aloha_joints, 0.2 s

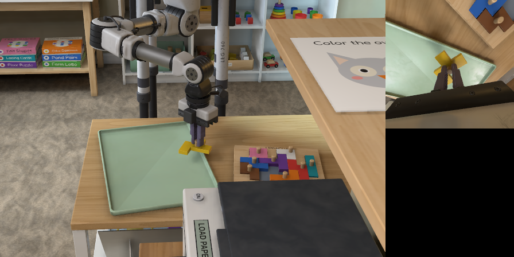R joints 42 97 -92 102 -83 87 -81, 743 75 98, 0 0 -100, 65 76 0, 12. Torso joints 573. Base. Camera 2071 99 903, -87 -2 -50, -3 100 1
[0.740, 1.701, -1.605, 1.774, -1.450, 1.511, -1.410, 0.11, 0.573, 0.000, 0.000, 0.000]

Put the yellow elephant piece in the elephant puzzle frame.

[0.594, 1.695, -1.609, 1.697, -1.454, 1.507, -1.413, 0.00, 0.573, 0.000, 0.000, 0.000]
